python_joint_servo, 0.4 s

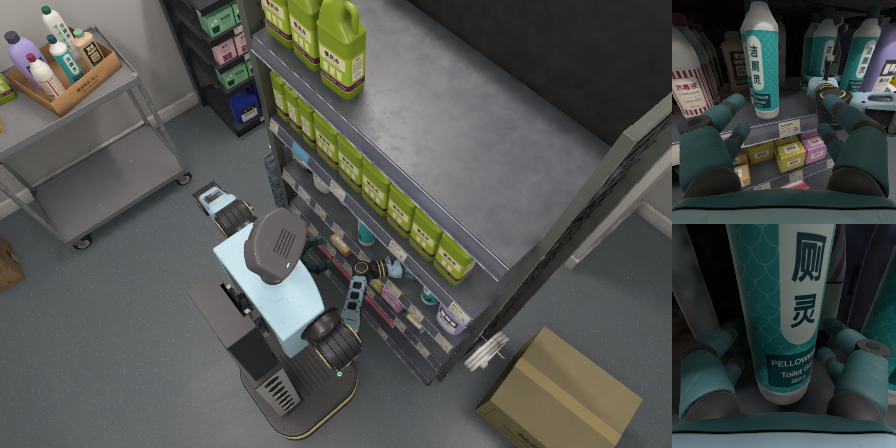R joints 5 -6 -37 70 82 65 13, 543 -108 63, 90 -45 0, -45 -90 1, 80, tips 19 -49 131, 19 48 131, -19 48 131, -19 -48 131. L joints 2 59 -90 125 83 72 25, 285 118 106, 94 -34 -1, -34 -94 0, 81, tips 19 48 131, 19 -48 131, -19 -48 131, -19 48 131. Torso joints 733. Base. Camera -105 -503 1655, 28 39 -88, 78 -63 -3
right.servo_j([0.083, -0.107, -0.643, 1.230, 1.433, 1.130, 0.228])
right.gripper.move(0.080)
right.move_thumb(0.019, -0.049, 0.131)
right.move_index(0.019, 0.048, 0.131)
right.move_middle(-0.019, 0.048, 0.131)
right.move_ring(-0.019, -0.048, 0.131)
left.servo_j([0.028, 1.036, -1.579, 2.186, 1.450, 1.252, 0.445])
left.gripper.move(0.081)
left.move_thumb(0.019, 0.048, 0.131)
left.move_index(0.019, -0.048, 0.131)
left.move_middle(-0.019, -0.048, 0.131)
left.move_ring(-0.019, 0.048, 0.131)
torso.move(0.733)
base.move(0.000, 0.000, 0.000)

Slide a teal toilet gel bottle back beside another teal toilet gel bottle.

right.servo_j([0.033, -0.098, -0.668, 1.282, 1.417, 1.138, 0.216])
right.gripper.move(0.081)
right.move_index(0.019, 0.049, 0.131)
right.move_ring(-0.019, -0.049, 0.131)
left.servo_j([0.078, 1.105, -1.573, 2.188, 1.431, 1.175, 0.539])
left.move_thumb(0.019, 0.049, 0.131)
